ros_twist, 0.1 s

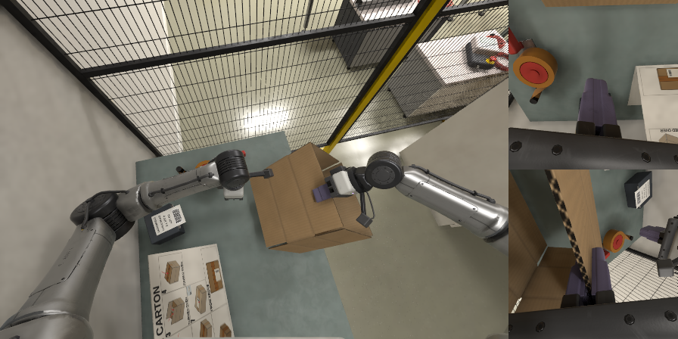R 366 -187 1174, -16 66 -73, -17 71 68, 3. L 400 62 1110, -2 5 -100, -100 -3 1, 0. Base. Head 0 69. Camera 216 0 1758, 36 0 -93, 0 -100 0

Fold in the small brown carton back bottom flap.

right_twist: {linear: {x: -0.086, y: 0.048, z: 0.030}, angular: {x: -1.01, y: -0.27, z: -0.01}}
right_gripper: {position: 0.000}
left_twist: {linear: {x: 0.000, y: 0.000, z: 0.000}, angular: {x: 0.00, y: 0.00, z: 0.00}}
left_gripper: {position: 0.000}
cmd_vel: {linear: {x: 0.000, y: 0.000}, angular: {z: 0.00}}
head: {pan: 0.00, tilt: 0.00}
